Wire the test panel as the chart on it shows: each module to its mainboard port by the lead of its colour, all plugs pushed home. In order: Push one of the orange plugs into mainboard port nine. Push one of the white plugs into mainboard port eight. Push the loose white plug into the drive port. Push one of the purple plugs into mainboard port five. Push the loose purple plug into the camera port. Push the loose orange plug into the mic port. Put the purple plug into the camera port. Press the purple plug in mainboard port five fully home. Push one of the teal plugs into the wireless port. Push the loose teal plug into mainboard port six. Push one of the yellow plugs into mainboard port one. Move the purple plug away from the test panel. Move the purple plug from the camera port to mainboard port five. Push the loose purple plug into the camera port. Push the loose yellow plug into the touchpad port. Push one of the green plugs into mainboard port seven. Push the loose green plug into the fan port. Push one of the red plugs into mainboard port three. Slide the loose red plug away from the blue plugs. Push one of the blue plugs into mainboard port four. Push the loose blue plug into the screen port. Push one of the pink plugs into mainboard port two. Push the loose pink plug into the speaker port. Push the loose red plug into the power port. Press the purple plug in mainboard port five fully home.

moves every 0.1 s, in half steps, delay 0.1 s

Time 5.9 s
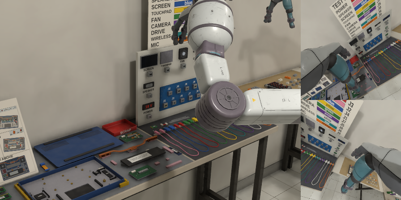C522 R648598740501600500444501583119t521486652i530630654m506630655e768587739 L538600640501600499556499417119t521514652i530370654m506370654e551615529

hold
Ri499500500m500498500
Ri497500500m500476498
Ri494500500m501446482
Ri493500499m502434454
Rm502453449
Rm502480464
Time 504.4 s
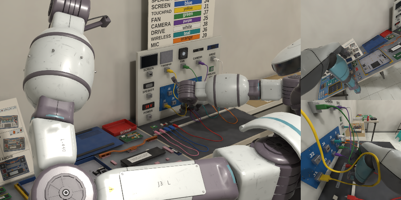C522 R546705726471583548584498555000t524544633i527569635m509555580e645646646 L440600524501600499563499423119t521514652i530370654m506370654e462615414

R473500533
R480500524e467496496
R489500513
hold
R501500502
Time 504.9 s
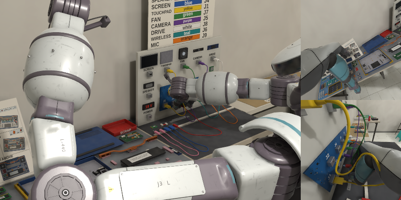C522 R539705734471583548584498554000t524544633i527569635m509555580e634646645 L439600525501600499563499422119t521514652i530370654m506370654e462615414

hold
R498500501501502502500
R493498504501506502500
R487496510500508500500
R487496510
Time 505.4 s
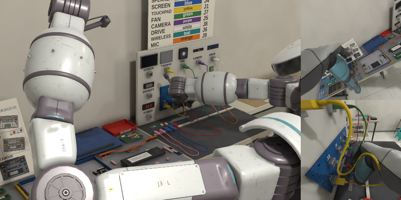C522 R539704735472582549586499552000t524544633i527569635m509555580e633646645 L440600525501600499563499422119t521514652i530370654m506370654e462615414

R491500505500502500500
R499500505
hold
R498502504
hold
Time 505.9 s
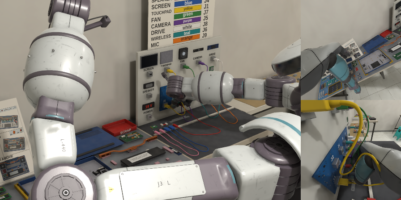C522 R537704736473582549586499550000t523544633i527569635m509555580e629646644 L440600525501600499563499422119t521514652i530370654m506370654e462615414

R498502501
hold
R501504502
R501506502
R499506503
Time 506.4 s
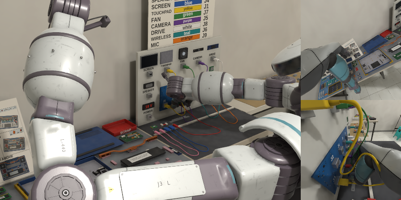C522 R537704736472582550586499550000t523544633i527569635m509555580e629647644 L439600524501600499563499422119t521514652i530370654m506370654e462615414

hold
R499500503
R498498501
R497498502
hold
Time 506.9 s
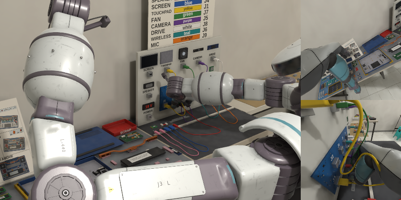C522 R537705737473582550586498550000t523544633i527569635m509555580e629647644 L439600524501600499563499422119t521514652i530370654m506370654e462615414

R495500503
R496500505
hold
hold
R495502503502504503500t504514493i503486492m500501499
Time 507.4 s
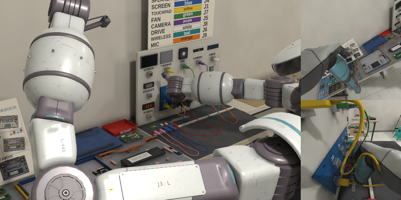C522 R537704737472582550586499550000t522544633i527569635m509555580e629647644 L440600524501600499563499422119t521514652i530370654m506370654e462615414

R495504503505506504500t504518491i504482490
R496504505504500502500t505519490i504482489
R495502508501496502500i503481489
R495504508504496502500t505519490
R494506506505500504500
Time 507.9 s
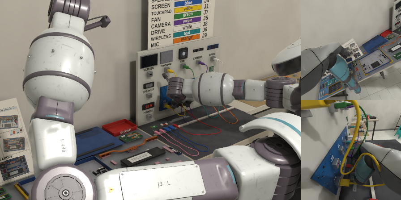C522 R537705738470580552586500551000t522545633i527570635m509556579e630648644 L440600524501600499563499422119t521514652i530370654m506370654e462615414

R491506505504508502500
R489502505500514500500
R487500506492512495500e454488490
R488498507487504489500
R490498511489494490500
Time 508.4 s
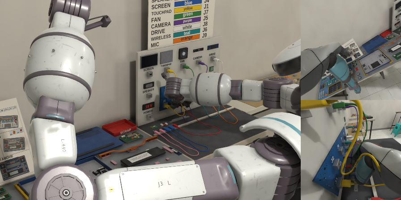C522 R537705738474582552589499545000t520545633i527570636m509556579e625647643 L440600524500600499563499422119t521514652i530370654m506370654e462615414

R491500512497488495500
R490504511506490506500
R490508511511496510500
R487506510505504504500
R485502509496508498500
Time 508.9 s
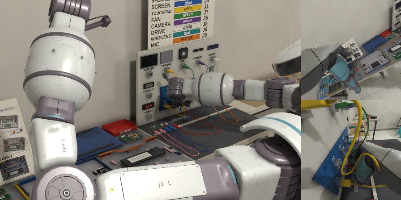C522 R537705739469579553586500550000t519546632i527570635m509556579e629648644 L440600524500600500563499422119t521514652i530370654m506370654e462615414

hold
hold
hold
R489504509499502498500
hold
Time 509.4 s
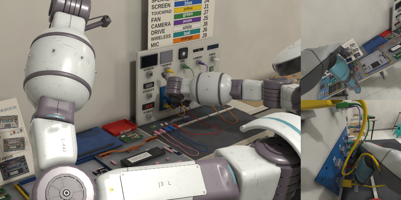C522 R536705739472580552588500548000t518546632i527570635m509556579e626648643 L440600524500600499563499422119t521514652i530370654m506370654e462615414

R494502506t508513494i503486492m500499503
R498500504t506503499i500497497m500498509
R498500504t504496501i498505499m500500510
R498498504t505494502i496507500m500499510
R498488501t506494502i498506500m500500506
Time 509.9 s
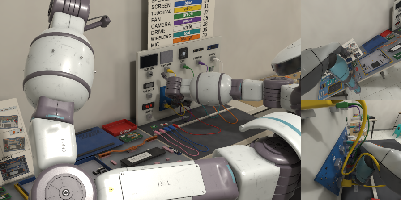C522 R537705738472580552588500548000t519545631i528573635m509555588e627647643 L440600524501600499563499423119t521514652i530370654m506370654e462615414

R500480496499500498500t507495502i499502500
R506482487499494498500t505494501i499501500
R513496478498488497500t501499500i500498500e543490509
R512514486498488497500t498501500e532496506
R506524494497490499500t498503500
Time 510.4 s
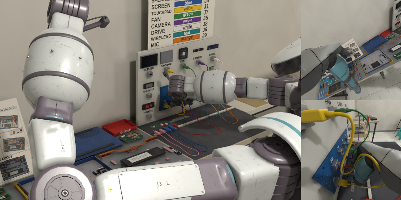C522 R538703735470581550584498554005t526540633i527575635m509554592e634646645 L440600524501600499563499422119t521514652i530370654m506370654e462615414

R502522499
hold
hold
Ri500499501
Rt500504500i501496501
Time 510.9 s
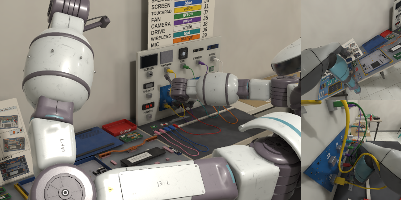C522 R539705735469582548583499556003t524542633i527575635m509554592e635647645 L439600525501600499563499422119t521514652i530370654m506370654e462615414

Ri501495500
R498502501t500504500i501494500
Rt499504500i500494500
Rt499499500i500495500
Rt500500499i500499499
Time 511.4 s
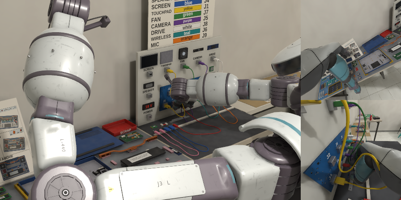C522 R539705735469582548583499556000t524545634i527569636m509554592e635647645 L439600525501600499563499422119t521514652i530370654m506370654e462615414

Rt502508496i502492495m500500499
Rt502516492i503486491m500499496
Rt503521489i504481488
Rm500500496
Rm500500496
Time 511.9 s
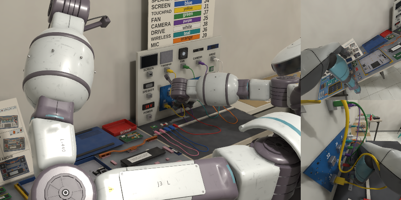C522 R539706735469582548583499556000t524547634i528566635m509554588e635647645 L439600524501600499563499422119t521514652i530370654m506370654e462615414

Rt503520488m500500496
R497496502500504500500m500500496
R491494505499508503500m500500496
R486494508498510504500
R484496512498512504500i504482489m500500497
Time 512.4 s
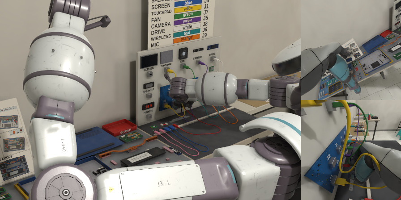C522 R539705735470582549585500552000t523547633i528566635m509554582e633647645 L440600524501600499563499422119t521514652i530370654m506370654e462615414

R480498510498510504500
R483500506m500501498
R487498506
R488498507500500500500
hold
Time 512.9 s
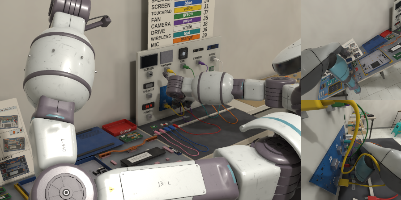C522 R538705736471582550588503546000t522548633i528566634m509555580e628647644 L440600524500600499563499422119t521514652i530370654m506370654e462615414

R488498507
hold
hold
R493500504t505518489m500501499
R499500503499496498500t504513492i502488493m500500502
R500500500501492495500t503502497i500499498m500500507
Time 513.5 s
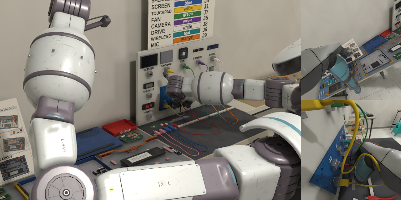C522 R538705736471582550589503546000t522548633i528566634m509556579e629647644 L440600524501600499563499423119t521514652i530370654m506370654e462615414

R497496499505488492500t501500500i498502501m500499513
R496494498503486493500t501494502i495507501m500499510
R506492491501486497500t501490502i497511501m500500506
R518486480t501490501i497510500e541488510
R528484469500496500500t500496500i498504500e550486509
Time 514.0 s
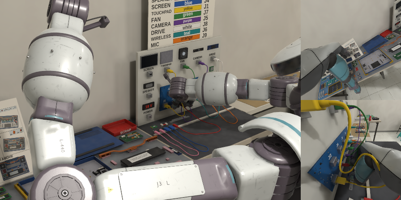C522 R539704734469582549583499555003t524542634i527575635m509554592e634647645 L439601524501600499563499423119t521514652i530370654m506370654e462615414

R531488462500492500500i500499500e559492509
R533496461497486499500e567498506
R528500465497482499500e568496503
R522504468498480501500t500501500e564496501
R521506469498480501500e561496500
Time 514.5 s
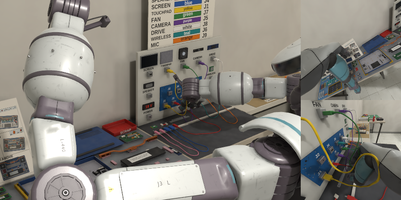C522 R547702724464582545577499564006t524540634i526576635m509554592e651645647 L439600524501600499563499422119t521514652i530370654m506370654e462615414

R521506469498480501500
R514512468500480500500
R506516468500480500500
R502520468498480501500
R501518471498478501500t500498500i500502500
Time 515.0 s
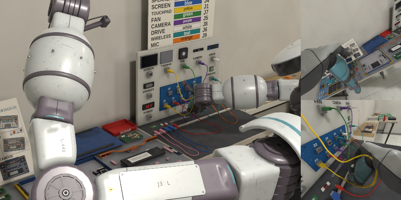C522 R550705715456582537563499577005t524540634i526576635m509554592e665645646 L439600524501600499563499422119t521514652i530370654m506370654e462615414

R492518475498478501500t500495500i499505500
R484520477500480500500t500490501i499508500e511500498
R478522478500480500500t500490500
R474522481498480501500t500496500
R476520487498480501500t500500499
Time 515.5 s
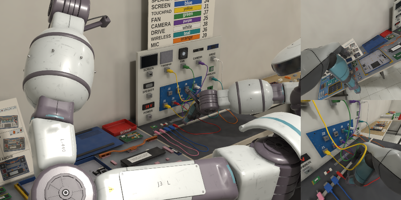C522 R545711707449582526546500589019t524530634i525584636m509555592e670646645 L439600524501600499563499422119t521514652i530370654m506370654e462615414

R477514493500480500500
R476512496500480500500
R475512497498478501500
R473510502498476501500e498496501
R474506507501476502500e497492502
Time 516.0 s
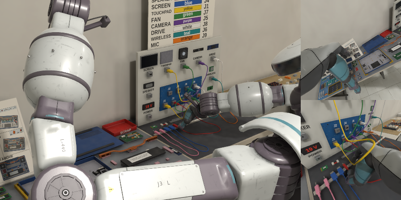C522 R538715706445583515527500596018t524532633i525585636m509555592e670647645 L439600524501600499563499422119t521514652i530370654m506370654e462615414

R483502506501484502500
hold
hold
hold
hold
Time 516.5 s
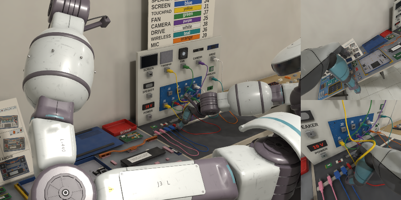C522 R536715706444582511520500598018t524532633i525585636m509555592e670647645 L439600524501600499563499422119t521514652i530370654m506370654e462615414

R497510502498498501500t500501500i500499500
R493518504
R494520506
R497514507
R503508510502500499500
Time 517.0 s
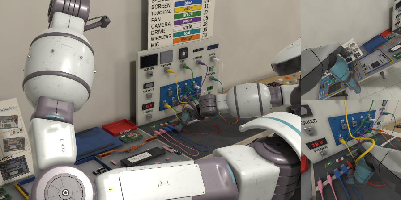C522 R534719707444582510519501598016t524532633i525584635m509555592e668648645 L439600525501600499563499422119t521514652i530370654m506370654e462615414

R507502512504500500500
R513502513
R520502514502500499500t500501500i500499500
R525502515502500499500i500498499
R528502516503500501500t500503499i500496499m500500497e522492498
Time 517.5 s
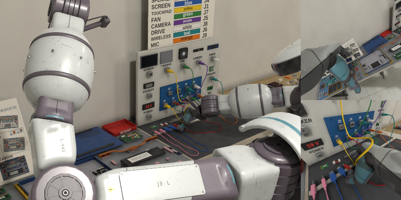C522 R539720711444582512519498598015t524533633i526582635m509555592e671649645 L439600524501600499563499422119t521514652i530370654m506370654e462615414

R528502516t500506498i501494498m500499496
R529500517i501495498m500500496
R530500519t500499501i500503501m500500503
R530500519
R530500519i499504502
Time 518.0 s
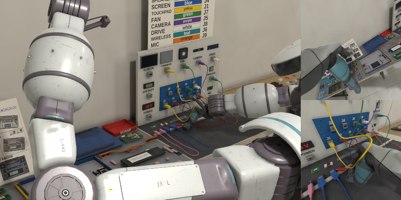C522 R546720715444582513519498598010t524537632i526579634m509554591e676648644 L439600525501600499563499422119t521514652i530370654m506370654e462615414

R530500519
R526500517e515490498
R521500515
R509500506
R498498497
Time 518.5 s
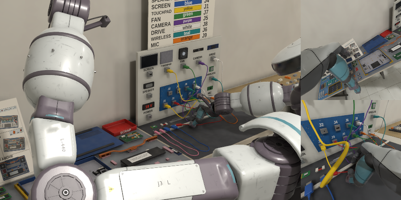C522 R553720720444582513519498598013t524535633i526581635m509554593e680646643 L439600524501600499563499422119t521514652i530370654m506370654e462615414

R492486491497504499500
R488478488497508499500
R492484491
R498494497
hold
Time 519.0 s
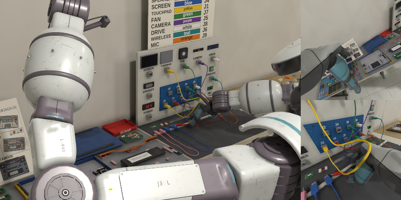C522 R551716718445582514522499597013t524535633i526581635m509554593e679645644 L439600524501600499563499422119t521514652i530370654m506370654e462615414

hold
hold
hold
R488498496498490501500t500502500i500498500
R478498490498478501500t500501500
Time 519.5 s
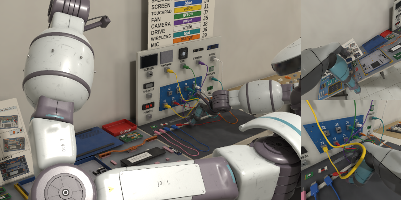C522 R550716717444582511519499598013t524535633i526581635m509554593e679645644 L439600524501600499563499422119t521514652i530370654m506370654e462615414

R468500486500470500500t500504499i500496499m500500498
R466500486500466500500t500501500i500499500m499500500e491486505
R467500487500468500500t500502499i500498499m500500499e487486506
R472502489500474500500t500500501i500501500m500500501e490486503
R485500495498486501500e492492502
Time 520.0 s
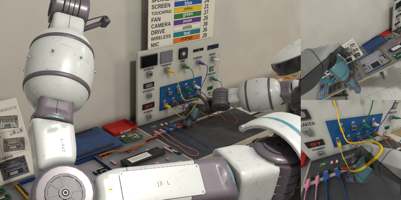C522 R541716713443582496492499600008t524538633i526578635m509554592e677642645 L439600525501600499563499422119t521514652i530370654m506370654e462615414

R496500498
hold
hold
hold
R492506498502486499500
R484510496502476496500i500499501
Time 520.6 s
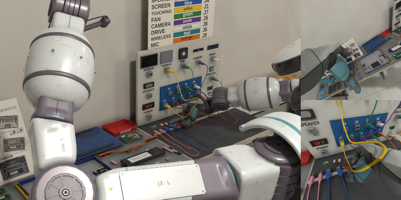C522 R541717713443582493488500599009t524537634i526579635m509554593e676642645 L439600524501600499563499422119t521514652i530370654m506370654e462615414

R484512496503484498500
R489512497t500501500i500499500
R495514499
R496508500
hold
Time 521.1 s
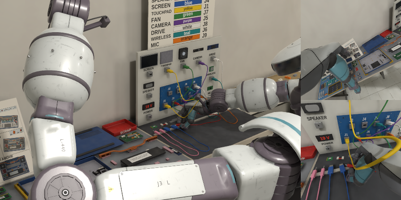C522 R538720712445583489479499598008t524538634i526578635m509554593e673642646 L439600525501600499563499422119t521514652i530370654m506370654e462615414

R500502500
hold
Rt500503500i501497500
Rt500504500i501495500
Rt500504500
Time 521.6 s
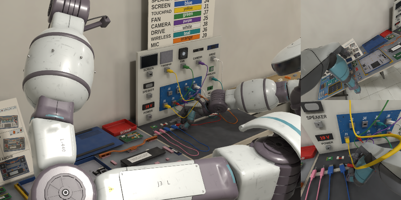C522 R537720712445583489479499598006t524540634i527577635m509554593e673643646 L439600524501600499563499422119t521514652i530370654m506370654e462615414

Rt500504500i500495500
Ri499500500
Rt500503500
Rt500501499i501497499
Rt500504497i501493497m500500497
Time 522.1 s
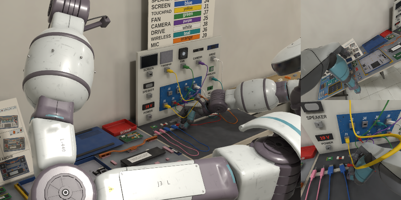C522 R537720712445583489479499598000t524544634i527574636m509554593e673643646 L439600525501600499563499422119t521514652i530370654m506370654e462615414

Rt500505497i501492497m500499496
Ri501492496
Rt501507497i502491496m500500496
Rt501508496i502490495m500500496
Rt501509496i502489495m500500496
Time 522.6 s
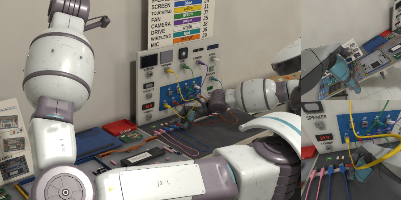C522 R537720712445583489479499598000t524544633i527573636m509554587e673643646 L439600525501600499563499422119t521514652i530370654m506370654e462615414

Rt501510496i502488494m500500496
Rm500500496
Ri502487493m500500496
Rm500501497
R499500498
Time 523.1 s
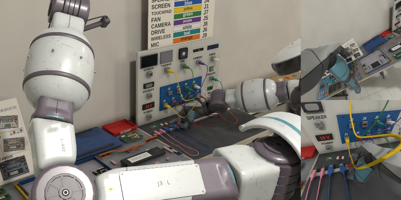C522 R537720712445583489479499598000t524545633i527573636m509554581e673643646 L439600524501600499563499422119t521514652i530370654m506370654e462615414

hold
R499498498t502509496i503488494m500501499
hold
R500494500t502508496i502488494
R503488501
R509484499500506500500t502508496
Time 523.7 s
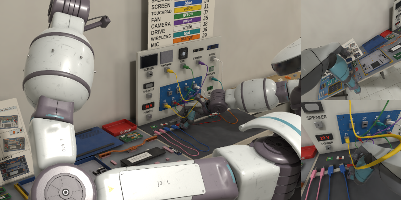C522 R537720712445583489479499598000t524545633i527573637m509556579e673642646 L439600525501600499563499422119t521514652i530370654m506370654e462615414

R521486496500516500500e520496498
R533492489500522500500t501505498i501493497m500500499
R539496476500524500500t501503499i501495498
R541500463500524500500t501504498
R541502456499526498500t501506498i501493497
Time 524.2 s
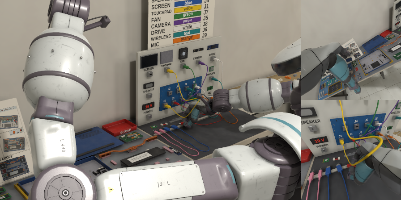C522 R544717709444583497493499600000t524545633i527571636m509556578e680643644 L439600524501600499563499422119t521514652i530370654m506370654e462615414

R539506453499524498500i501493496e532506490
R536510455500524500500t501507497i502492496e524504493
R531514462500524500500t501509496i502491495
R525516471499524498500
R515514482499518498500
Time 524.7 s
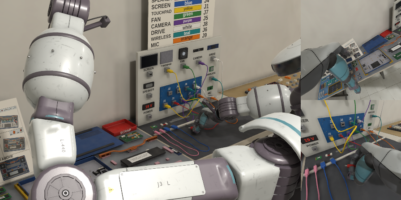C522 R555719698445583512519498598000t524545633i528570636m509556578e689647641 L439600524501600499563499422119t521514652i530370654m506370654e462615414

R505514492
R499512498499502498500t502507497i501492496m500500502
Rt501502499i500499498m500499506
Rt501496500i499505499m500500507
Rt500494501i499507500m500498510
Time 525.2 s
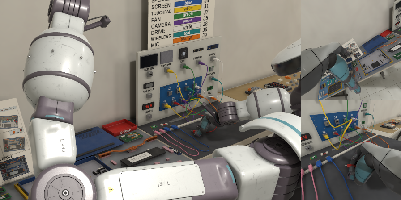C522 R556721696446583515525499597000t524545633i527571636m509555581e688648641 L439600524501600499563499422119t521514652i530370654m506370654e462615414

Rt500493501i499507500m500499509
Rt500494501m500500507
Rt500495501i500501500
hold
R500500500t499498501
